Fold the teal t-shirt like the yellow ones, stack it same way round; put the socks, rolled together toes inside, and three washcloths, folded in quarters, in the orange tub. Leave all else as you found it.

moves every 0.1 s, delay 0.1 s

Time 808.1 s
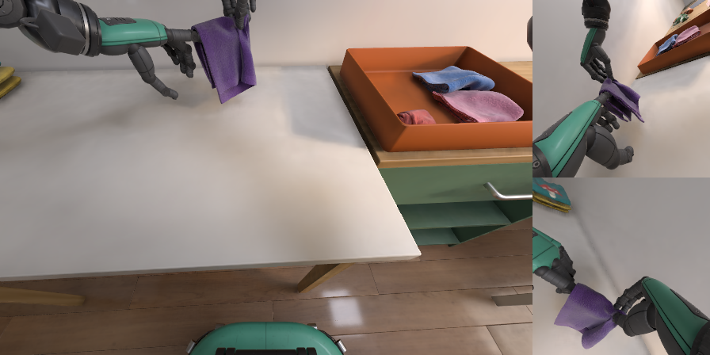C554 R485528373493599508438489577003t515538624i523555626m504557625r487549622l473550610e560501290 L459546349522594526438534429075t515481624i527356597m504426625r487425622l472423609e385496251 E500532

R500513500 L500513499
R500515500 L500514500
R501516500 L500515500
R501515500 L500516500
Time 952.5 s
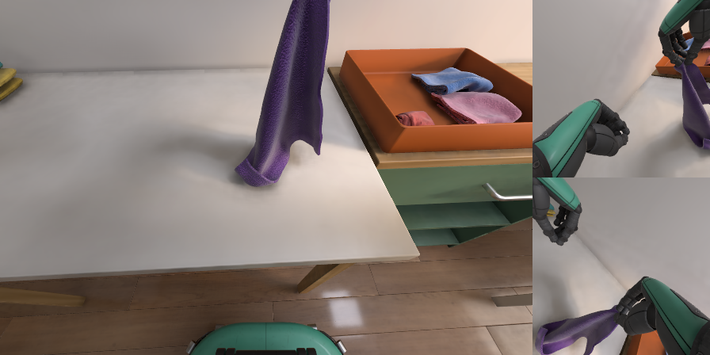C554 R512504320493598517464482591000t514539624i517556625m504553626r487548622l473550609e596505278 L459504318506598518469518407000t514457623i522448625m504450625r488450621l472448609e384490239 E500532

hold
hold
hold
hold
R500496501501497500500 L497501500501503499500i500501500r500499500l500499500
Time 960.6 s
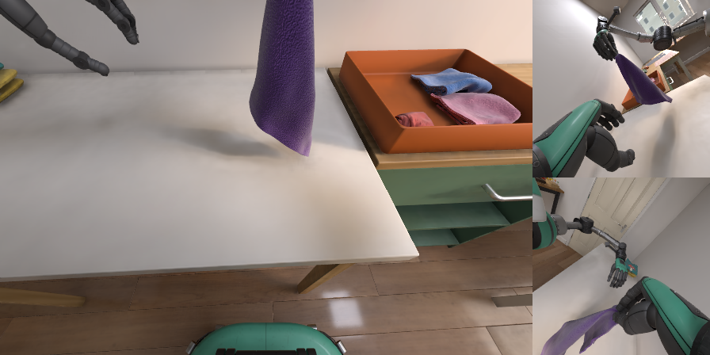C553 R508484332479598500402479497000t516540624i516556625m504552626r487548622l473550609e572502289 L447524330547586519420550468050t515486624i521420626m504420625r488421622l473418609e375514240 E500532

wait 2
R499499500 L499499500t500499500i500501500m500501500r500501500
R495499501 L494500500499498501500t500494500i500505500m500505500r500505500l500505500
R491499501500500501500 L489501500499497502500
R488499502e495497500 L486502500498496503500i500506500m500505500r500505500l500505500
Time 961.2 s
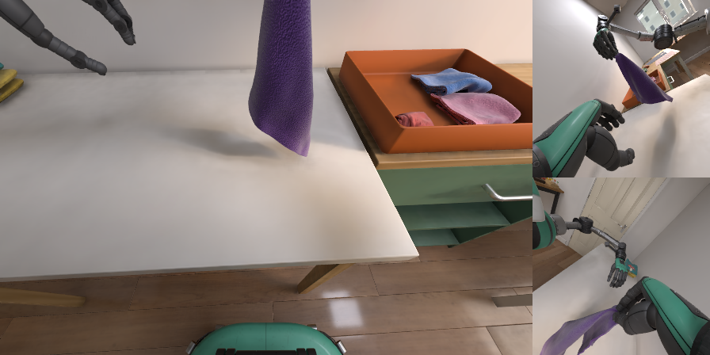C553 R506484332479598500402479497000t516540624i516556625m504552626r487548622l473550609e571501289 L445524330546587519420549466045t515483624i521423626m504423625r488423622l473421609e375514240 E500532

R487499503500500501500e493497501 L485501500498496504500t500499500i500502500m500501500r500503500l500503500
R486499503e491497501 L484501500498495504500t500493499i500505499m500502499
R484499503500500502500e490497501 L484502501498495504500t500499500i500502500m500502500e498506496
R483499503 L483502501498495504500t500497500i500504500l500501500
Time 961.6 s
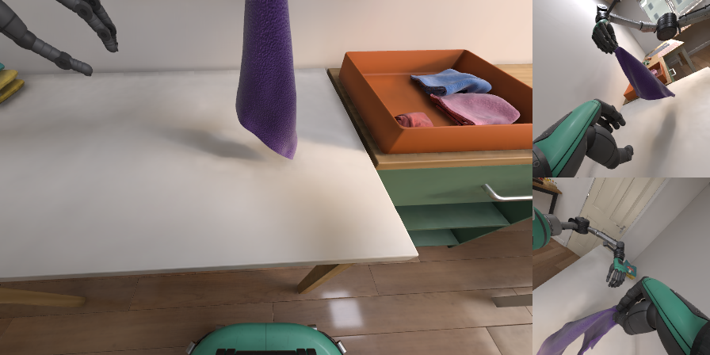C553 R501484333478598499402478497000t516540624i516556625m504552626r487548622l473550609e567501289 L439525330541589519420545461038t515479624i521427626m504426625r488427622l473425609e374515238 E500532

R483500503500500502500 L482503501498494504500t501492499i500505499m500503500
R482498502 L481501501498494504500t500501500i501499500m500501500
R481499502501499502500 L480502500497494505500
R479499502501500502500 L479502501497494505500m500499500
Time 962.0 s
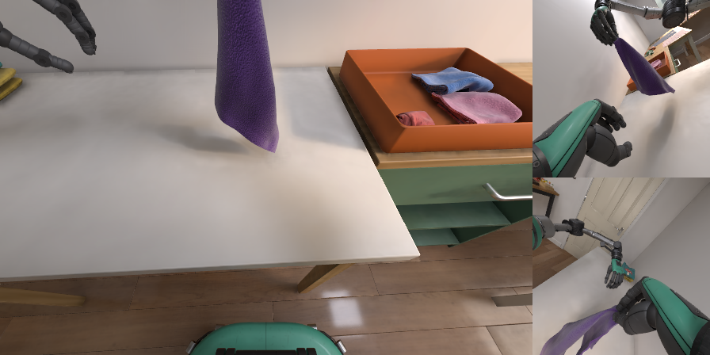C554 R494483334476597499403476497000t516540624i516556625m504552626r487548622l473550609e562499289 L431526331534592519421539452028t516473624i521432625m504429625r488427622l472426609e374517236 E500532

R479500503500500502500 L479503502498493505500
R477500503500500503500 L478504501497493505500
R475500502500500503500 L477503501496492505500
R472500502500500503500 L475503502496492504500
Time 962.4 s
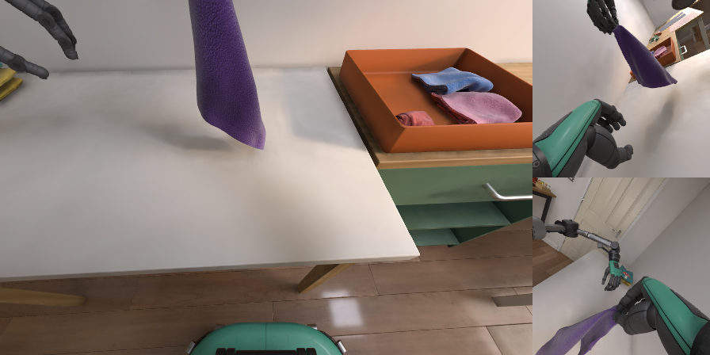C554 R483483336472596499404472497000t516540624i516556625m504552626r487548622l473550609e556498289 L420528331524595518424530442035t515478624i521428626m504428625r488427622l472426609e373518234 E500532

R469500502500500504500 L473504502496492504500
R468500502500500504500e481492494 L472505502496491505500
R470501502500500504500e484490493 L474504503496490505500
R477500502501501504500e489494496 L478503503496490505500
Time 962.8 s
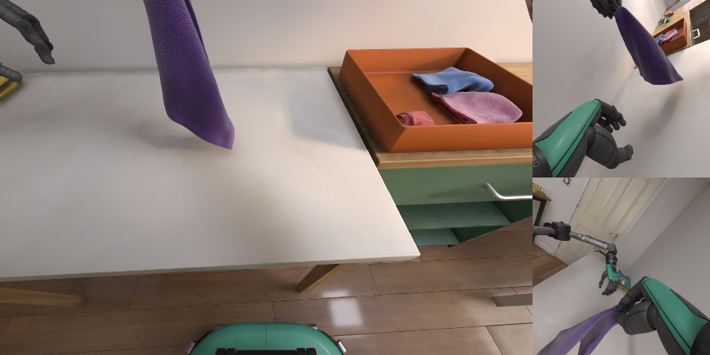C554 R469483337467594499406467496000t516540624i516556625m504552626r487548622l473550609e547495287 L408530332516598515431521430035t515478624i521428626m504428625r488427622l472426609e373518233 E500532

R483502501501500504500e495498499 L482503503496491505500
R494508501500500501500 L487504503496492504500
R502515501500500498500 L491503503497494503500
R509524500500500497500 L495502502497495503500
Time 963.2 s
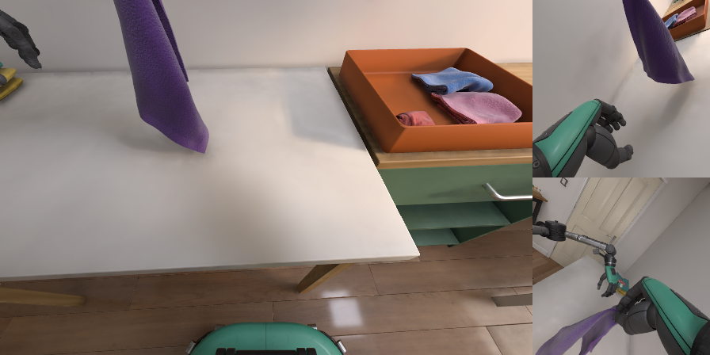C554 R463486337465594499407465497000t516540624i516556625m504552626r487548622l473550609e544494286 L400532334508599510440513421035t515478624i521428626m504428625r488427622l472426609e373517234 E500532

R512529499500500496500 L497501502497495502500
R515529499500502496500 L499501503498496502500
R515526499500502496500 L501502503499497501500
R517523499500503496500 L503502502499498501500
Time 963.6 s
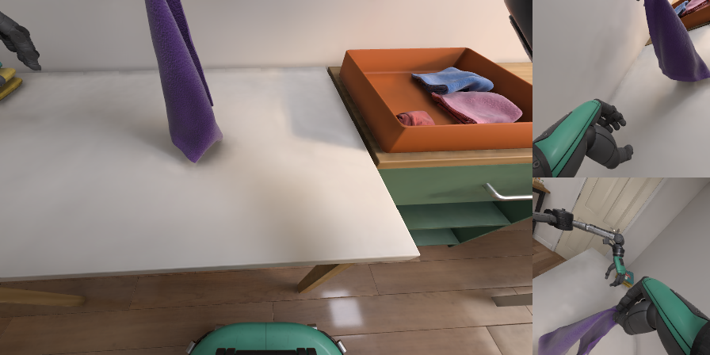C554 R469498337470595500405470498000t516540624i516556625m504552626r487548622l473550609e554502290 L399532335505600507445509417035t515478624i521428626m504428625r488427622l472426609e374516235 E500532

R518522499499503497500 L506502502499498501500
R520522498499504497500 L509502502
R521521499500504496500 L510502502499499500500
R521520499500503496500 L510502502499499500500
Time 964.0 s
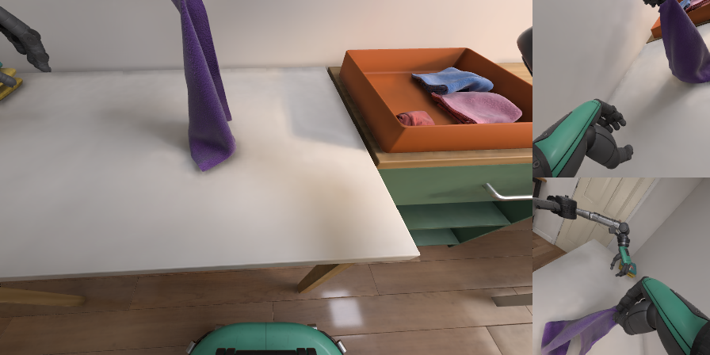C554 R477508337475597501403475503000t516540624i516556625m504552626r487548622l473550609e565509292 L402534336504600506447507415035t515478624i521428626m504428625r488427622l472426609e374515236 E500532

R521520498499503496500 L511502502500499501500
R522520498499503496500e524507495 L512502502500499501500
R522519499500504496500 L513501502499499500500
R522519499500506496500 L513501503499498500500
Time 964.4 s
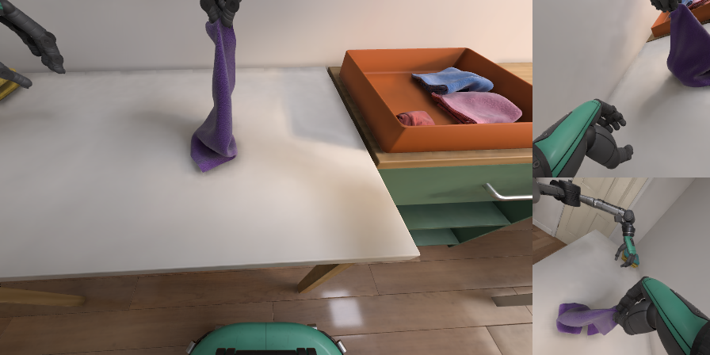C554 R487517336480598502402480508000t516539624i516556625m504552626r487548622l473550609e576513291 L406534337503600505449506414035t515478624i521428626m504428625r488427622l472426609e374514237 E500532

R521520498499508497500 L513502503
R521519498499510497500 L513502502
R521519499499511497500 L515501502500499500500
R521519498499511498500 L516501502
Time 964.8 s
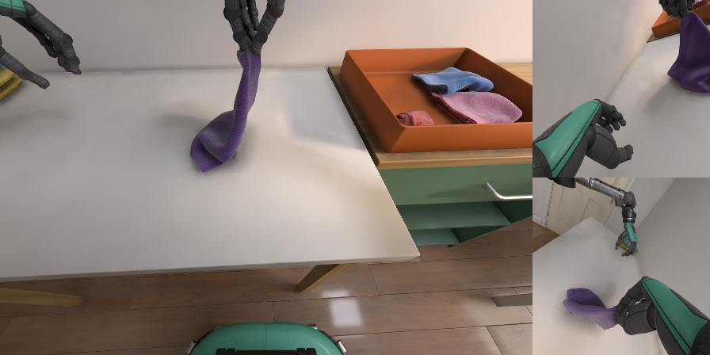C554 R496526336485599503403485521000t516539624i516556625m504552626r487548622l473550609e586517287 L412535338502600504450505413035t515478624i521428626m504428625r488427622l472426609e375512238 E500532

R521519498499511498500 L516502502499499500500
R520517499499511497500 L517502503
R520517499499511497500 L518501503
R520517498499511497500e519501487 L517501502500499500500
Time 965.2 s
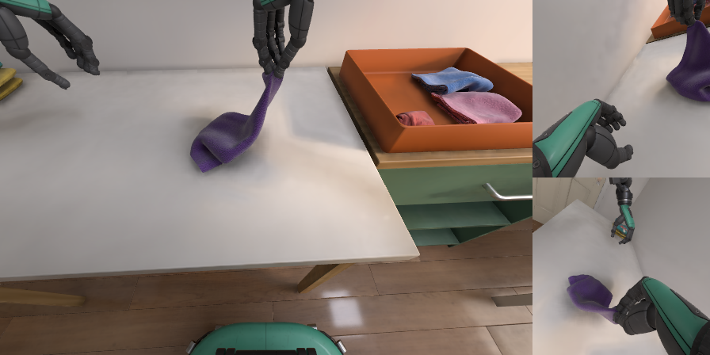C554 R504533335489599504407488535000t516539624i516556625m504552626r487548622l473550609e595520283 L418536339502600503451504413035t515478624i521428626m504428625r488427622l472426609e376510241 E500532

R520516498499511498500 L517501502
R519514499499510498500 L517501501
R518513499499510498500 L517502502500499500500
R517512499499511498500 L516502502
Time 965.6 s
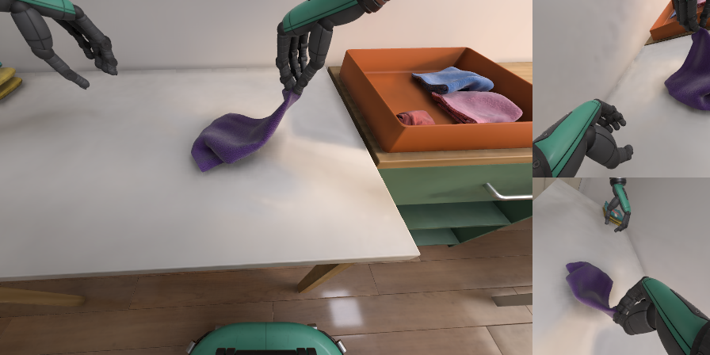C554 R512540334492600504414492550000t515539624i516556625m504552626r487548622l473550609e603521277 L426537340502600503452504412035t515478624i521428626m504428625r488427622l472426609e378507243 E500532

R517512499500512498500 L516502501
R517511499500513499500 L516501501500499500500e503498507
R516510499499513499500 L515501501
R515509499499512499500 L515502501
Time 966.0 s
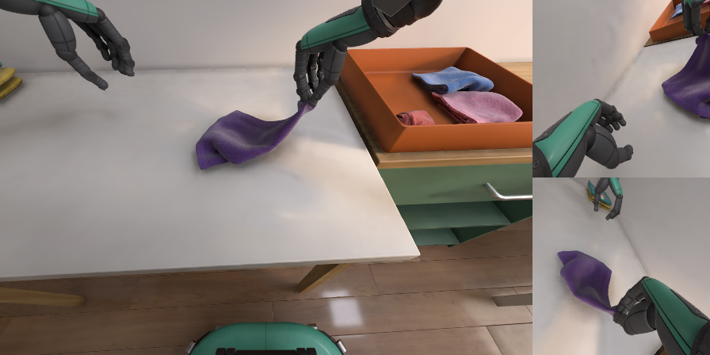C554 R521546334495600504425494566000t515539624i516556625m504552626r487548622l473550609e608522272 L434538341502600503454503411035t515478624i521428626m504428625r488427622l472426609e379505246 E500532

R515508499500511499500 L515502501500499500500
R514508500500511499500 L514502501
R513507499499510499500 L514501501
R512507499499509500500 L513502501500499500500
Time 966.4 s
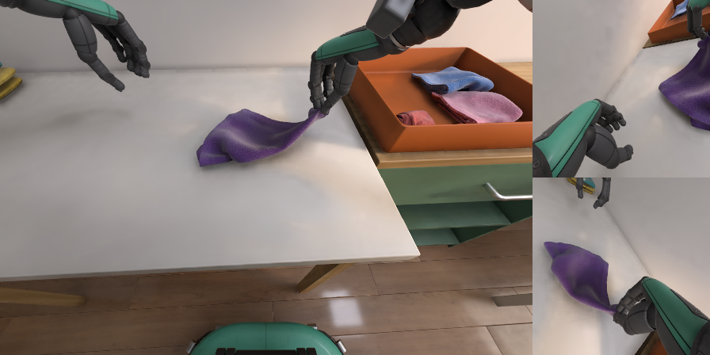C554 R527550334497600504437495578000t515539624i516556625m504552626r487548622l473550609e612523268 L440539341502600503455503411035t515478624i521428626m504428625r488427622l472426609e381503249 E500532

R512506500500509500500 L512502501
R511505500500509499500 L511501501
R509504499499508499500 L510501500
R506503499 L506500500
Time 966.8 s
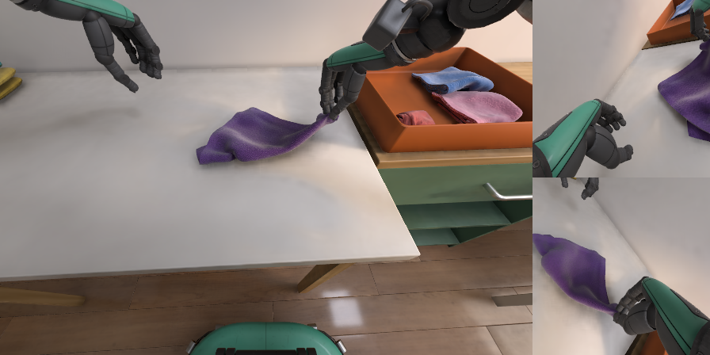C554 R532552334498600504448496585000t515539624i517556625m504552626r487548622l473550609e614523265 L445539342501600503455503411035t515478624i521428626m504428625r488427622l472426609e383501251 E500532

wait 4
R500499500
hold
L504500501
L511500502
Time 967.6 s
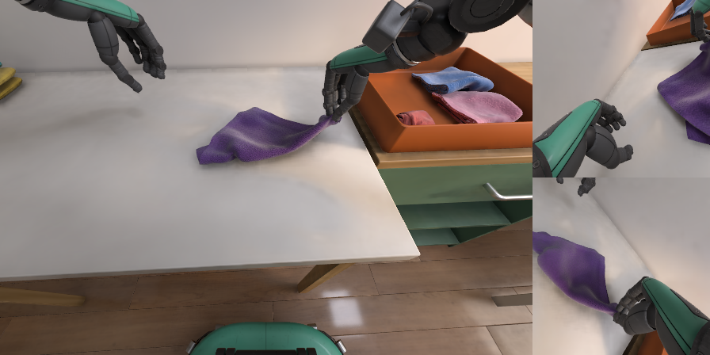C554 R533553334498600503450497586000t515539624i517556625m504552626r487548622l473550609e615523265 L446539342501600503455503411035t515478624i521428626m504428625r488427622l472426609e383500252 E500532

L517501503
L519501504
L521501505
L523502506499499500500
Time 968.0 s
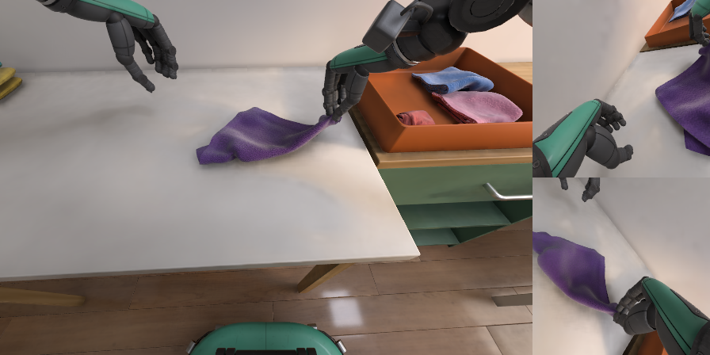C554 R533553334498600503450497586000t515539624i517556625m504552626r487548622l473550609e615523265 L452540343501600503455503411035t515478624i521428626m504428625r488427622l472426609e387497255 E500532

L525504506
L526505506
L526506506
L526506506e515497516
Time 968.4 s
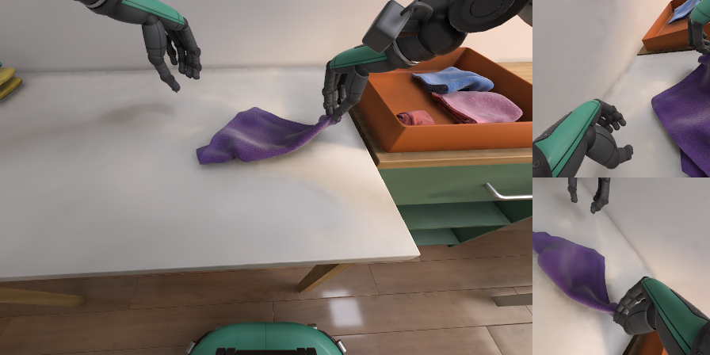C554 R533553334498600503450497586000t515539624i517556625m504552626r487548622l473550609e615523265 L463542346501600502456502410035t515478624i521428626m504428625r488427622l472426609e393493261 E500532

L526507507500500500500
L525509507
L525509507
L525509506
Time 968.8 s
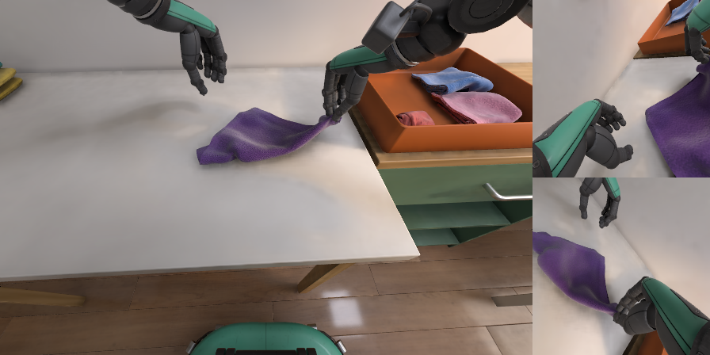C554 R533553334499600503450497586000t515539624i517556625m504552626r487548622l473550609e615523265 L474545349501600502456502410035t515478624i521428626m504428625r488427622l472426609e401492268 E500532

L525511507500500500500e515507517
L525513507e513516520
L522515507e512520520
L518516506e510518516
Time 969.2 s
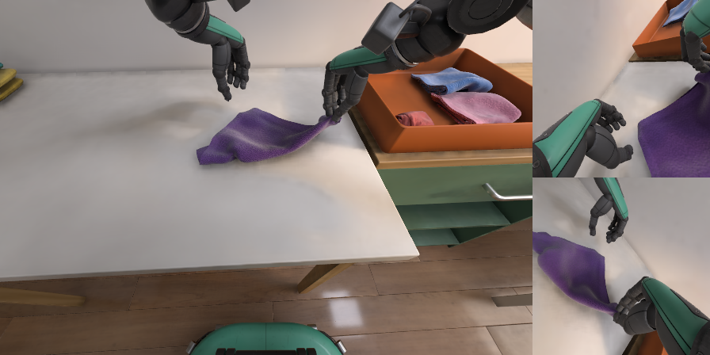C554 R533553334498600503450497586000t515539624i517556625m504552626r487548622l473550609e615523265 L483549352501600501456501410035t515478624i521428626m504428625r488427622l472426609e408494276 E500532

L513516503e505516511
L508517501e502513507
L504516500e499513506
L502517499e499515505
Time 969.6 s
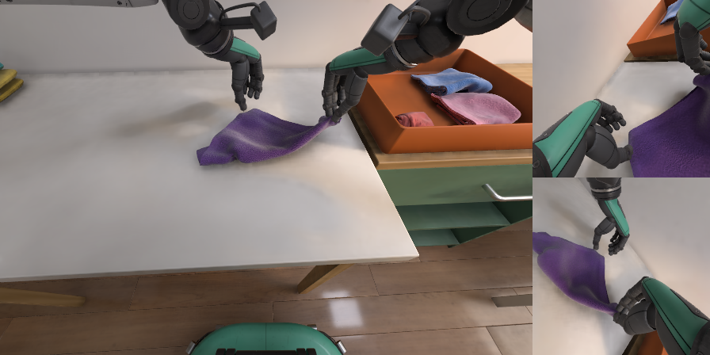C553 R533553334498600503450497586000t515539624i517556625m504552626r487548622l473550609e615524265 L491557354501600502456502410035t515478624i521428626m504428625r488427622l472426609e411501281 E500532

L501511500e499507502
hold
L500500499
hold
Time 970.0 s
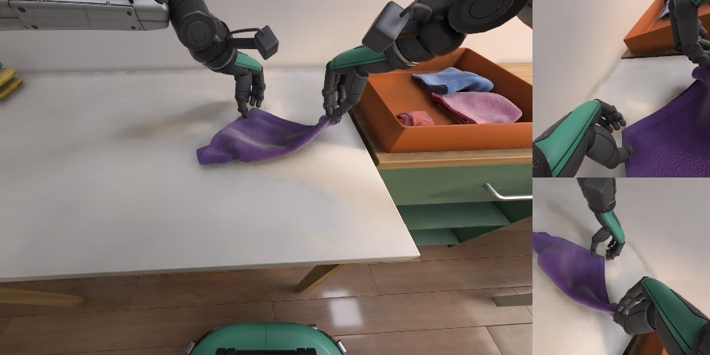C554 R533553334498600503450497586000t515539624i517556625m504552626r487548622l473550609e615523265 L492562354501600502456502410035t515478624i521428626m504428625r488427622l472426609e411505283 E500532

hold
hold
L500501500
L500502500
L500503499
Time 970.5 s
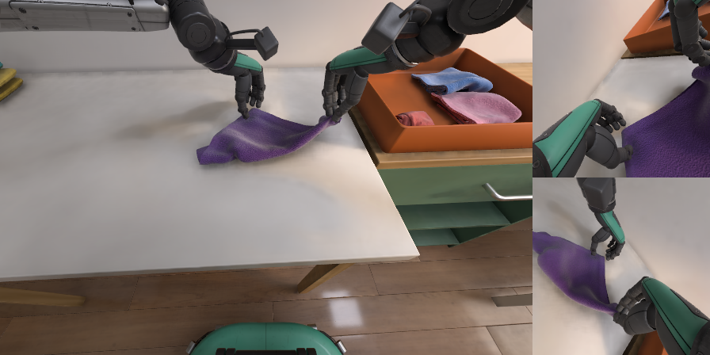C554 R533553334498600503450497586000t515539624i517556625m504552626r487548622l473550609e615523265 L492563354501600502456502410035t515478624i521428626m504428625r488427622l472426609e411505283 E500532

hold
L499502500t500500501
L499503500
hold
L500502500t500501500
hold
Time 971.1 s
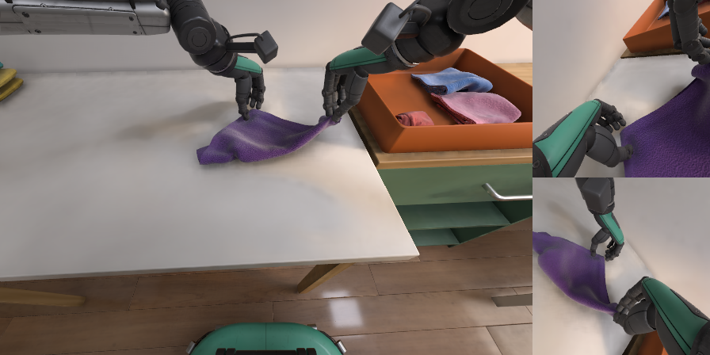C554 R533553334498600503450497586000t515539624i517556625m504552626r487548622l473550609e615524265 L492563354501600502456502410034t515478625i521428626m504428625r488427622l472426609e411505283 E500532

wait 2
Lt500497500i500504500m500503500r500503500l500503500
L499502499t500495500i500506500m500505500r500505500l500505500
L498502498r500505500l500505500
L498502497t500495500i500506500m500505500r500505500l500505500
L498502497t500495500i500506500m500505500r500505500l500505500
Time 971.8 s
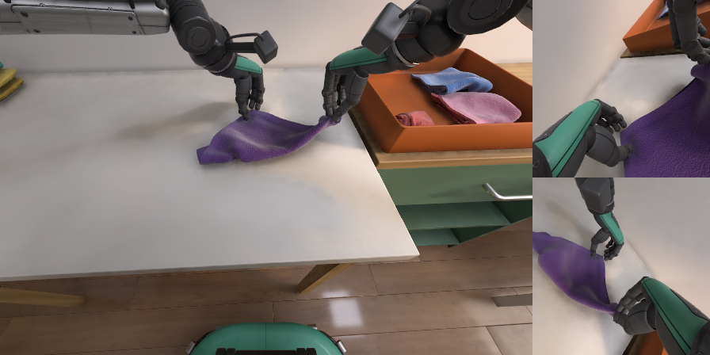C554 R533553334498600503450497586000t515539624i517556625m504552626r487548622l473550609e615524265 L491563354501600502456502410029t515476625i521433626m504431625r488431622l472429609e410505283 E500532

Lt500495500i500506500m500505500r500505500l500505500
L499503498t500495500i500506500m500505500r500505500l500505500
L498503497t500495500i500506500m500505500r500505500l500505500
L498502497t500494500i500506500m500505500r500505500l500505500
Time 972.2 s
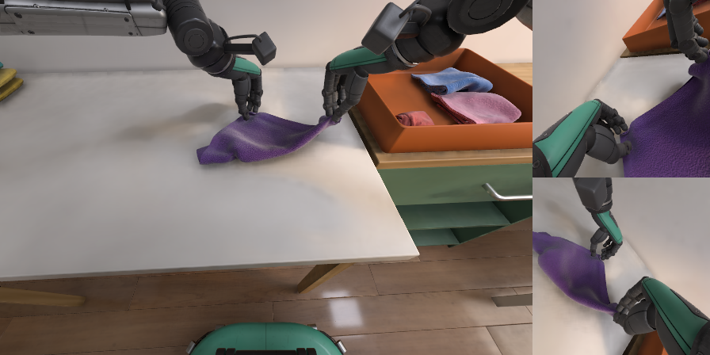C554 R533553334498600503450497586000t515539624i517556625m504552626r487548622l473550609e615524265 L491564353501600502456502410017t515471625i521440626m504438625r488437622l472436609e410505282 E500532

Lt500495500i500507500m500505500r500505500l500505500
Lt500495500i499507499m500505500r500505500l500505500
Lt500494499i499508498m500505500r500505500l500505500
L500503500t500493499i500507498m500505500r500505500l501506500
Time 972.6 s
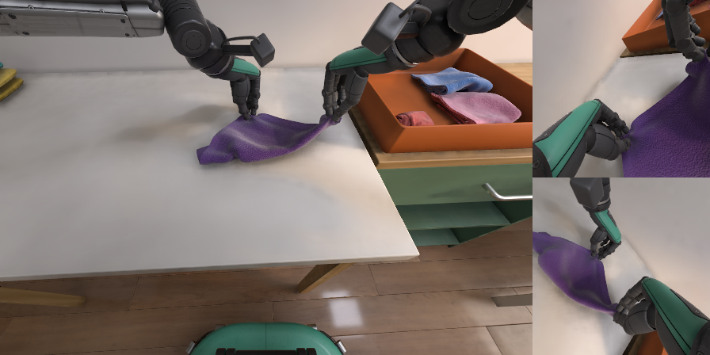C554 R533553334498600503450497586000t515539624i517556625m504552626r487548622l473550609e615524265 L490563352501600502456502410006t515466625i522446626m504444625r488443622l472442609e409505282 E500532

Lt500497499m500505500r500505500l501506500
L500502500i500504499m500506500r500506500l500506500
Li499502499m500506499r500505500
Lt501483495i498509497m500504498
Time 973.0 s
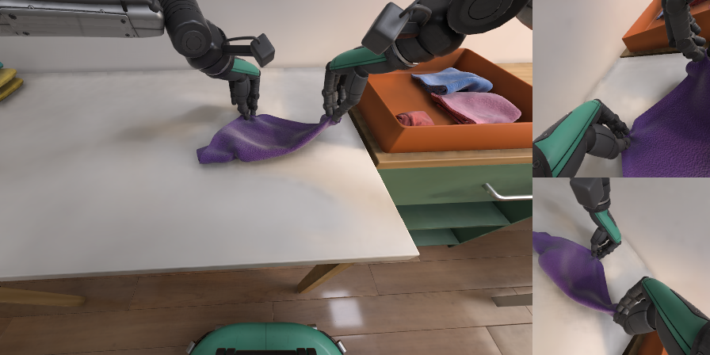C554 R533553334498600503450497586000t515539624i517556625m504552626r487548622l473550609e615524265 L490564352501600502456502410002t515465625i522449626m504449626r488450622l472449610e409505282 E500532

Lt503470488i498516493m500506495
Lt505462481i498519490m501508494
L500502500t505464482i499520490
hold
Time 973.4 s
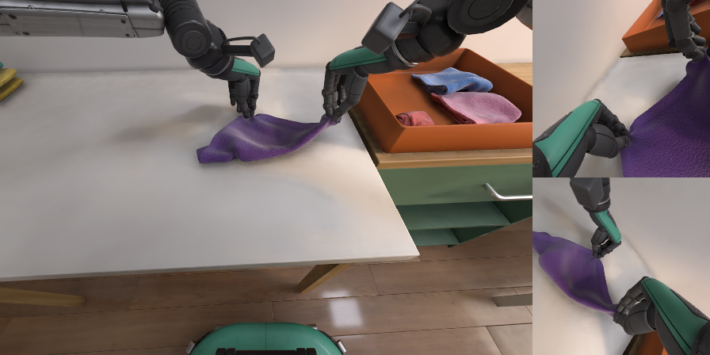C554 R533553334498600503450497586000t515539624i517556625m504552626r487548622l473550609e615524265 L490564352501600502456502410000t513459624i519449626m504453624r488453622l472451609e409505282 E500532

Lt505474486m500506497
hold
hold
L500495499
L500490498
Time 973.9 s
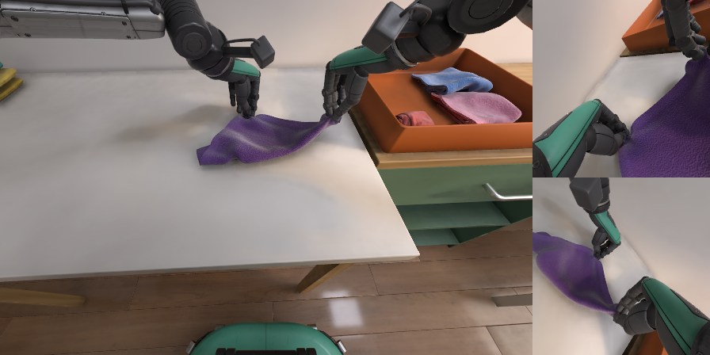C554 R533553334498600503450497586000t515539624i517556625m504552626r487548622l473550609e615523265 L490564352501600502456502410000t513453622i521450625m504452624r488453622l472451609e409505282 E500532

L500486498
L500485498501500499500
L500486498
L500489498
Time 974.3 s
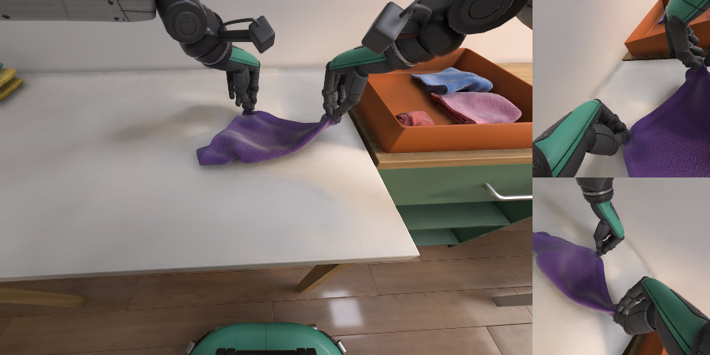C554 R533553334498600503450497586000t515539624i517556625m504552626r487548622l473550609e615523265 L490558351502600503456503410000t513453622i521450625m504452624r488453622l472451609e408503281 E500532

L500493499500501500500
hold
Lt505475485i498518491r500496500l500498500
Lt504482490i499513494m500504498l501496500
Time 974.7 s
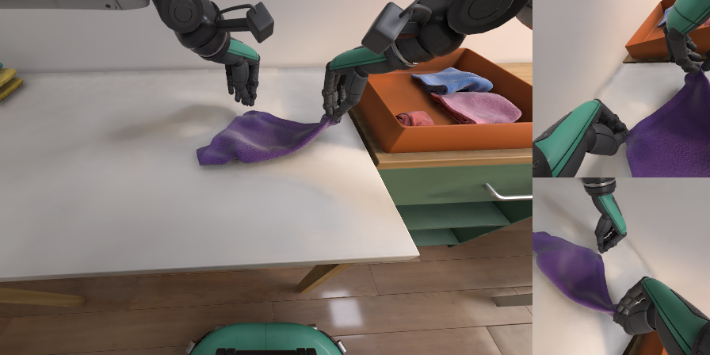C554 R533553334498600503450497586000t515539624i517556625m504552626r487548622l473550609e615523265 L490556351502600503455503411000t513453622i521450625m504452624r488453622l472451609e408502280 E500532

L500499500t503487492i500510495m499502499l500496500
R502500497500501500500 L499497500t501497496i500502498m499496500r499493500l499493500
R505501494 L499495500t500515502i499487502m499488502r500487501l499487501
R507501491500501500500 L498493500501501500500t499528503i500476503m499480503r500482501l500480500
